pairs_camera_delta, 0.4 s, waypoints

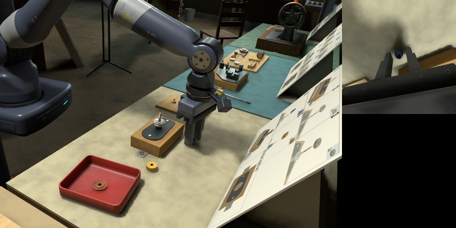R 58 63 739, -9 87 49, -62 33 -71, 30. Camera 424, 9 -87 -49

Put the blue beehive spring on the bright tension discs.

position x=+0 y=+0 z=+0 grip=-30
